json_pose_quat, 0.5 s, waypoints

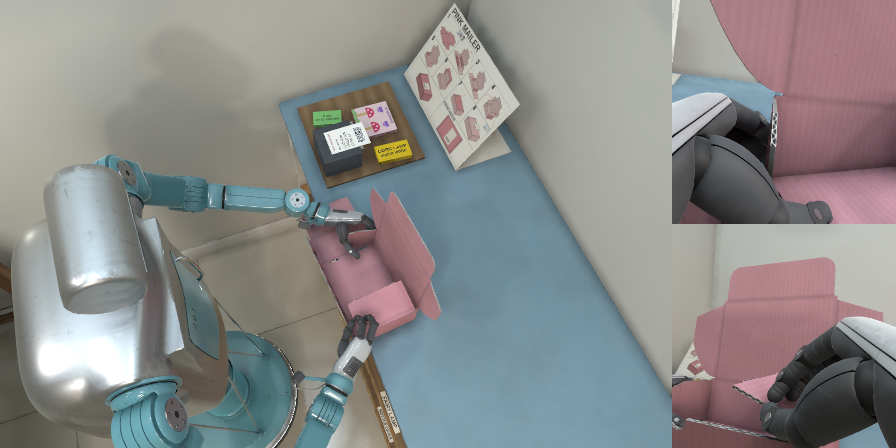R 442 -100 92, 30 82 -49, 79 7 61, 9, tips 18 41 121, 20 58 122, 4 73 124. L 548 101 14, 21 -82 -53, -96 -9 -25, 51, tips 25 -17 124, 21 -86 125, 4 -79 126. Base. Camera 329 -442 1354, 11 43 -90, 94 -33 -4
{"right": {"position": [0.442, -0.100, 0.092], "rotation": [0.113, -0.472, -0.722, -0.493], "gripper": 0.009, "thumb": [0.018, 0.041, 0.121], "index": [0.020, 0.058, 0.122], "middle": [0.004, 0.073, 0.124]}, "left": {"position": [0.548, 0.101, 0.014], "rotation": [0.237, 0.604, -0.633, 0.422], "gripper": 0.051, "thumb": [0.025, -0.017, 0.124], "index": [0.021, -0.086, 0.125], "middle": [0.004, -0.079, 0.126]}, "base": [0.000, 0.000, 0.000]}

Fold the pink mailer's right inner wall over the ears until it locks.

{"right": {"position": [0.443, -0.099, 0.090], "rotation": [0.114, -0.472, -0.723, -0.492], "gripper": 0.011, "thumb": [0.016, 0.035, 0.123], "index": [0.021, 0.061, 0.124], "middle": [0.004, 0.061, 0.124]}, "left": {"position": [0.545, 0.100, 0.010], "rotation": [0.235, 0.601, -0.639, 0.418], "gripper": 0.053, "thumb": [0.015, -0.012, 0.124], "index": [0.021, -0.083, 0.126], "middle": [0.004, -0.077, 0.125]}}
